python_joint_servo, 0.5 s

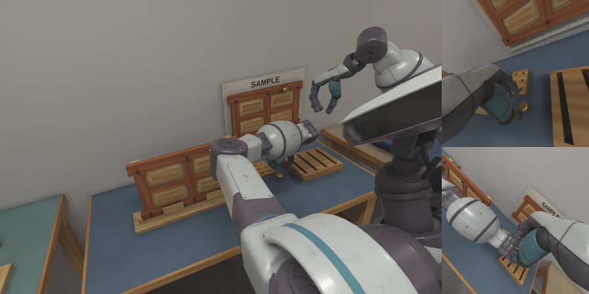R joints 97 58 -30 121 78 -102 32, 626 -284 1236, 0 0 -100, 95 31 -1, 20, tips 21 38 154, 34 78 155, 9 78 155. L joints 113 -4 -100 70 54 -91 108, 803 -229 885, -1 1 -100, -87 -50 0, 43, tips 21 -27 153, 34 -89 155, 9 -90 154. Torso joints 429. Base. Camera -65 370 1610, 82 -28 -50, -37 -93 -9
right.servo_j([1.685, 1.011, -0.522, 2.104, 1.357, -1.779, 0.554])
right.gripper.move(0.020)
right.move_thumb(0.021, 0.038, 0.154)
right.move_index(0.034, 0.078, 0.155)
right.move_middle(0.009, 0.078, 0.155)
left.servo_j([1.981, -0.074, -1.741, 1.226, 0.937, -1.586, 1.883])
left.gripper.move(0.043)
left.move_thumb(0.021, -0.027, 0.153)
left.move_index(0.034, -0.089, 0.155)
left.move_middle(0.009, -0.090, 0.154)
torso.move(0.429)
base.move(0.000, 0.000, 0.000)

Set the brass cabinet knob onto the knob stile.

right.servo_j([1.684, 1.011, -0.522, 2.104, 1.356, -1.777, 0.554])
right.move_thumb(0.022, 0.038, 0.154)
right.move_middle(0.009, 0.078, 0.154)
left.servo_j([1.934, -0.072, -1.706, 1.215, 0.876, -1.596, 1.873])
left.move_thumb(0.022, -0.026, 0.153)
left.move_index(0.034, -0.090, 0.155)
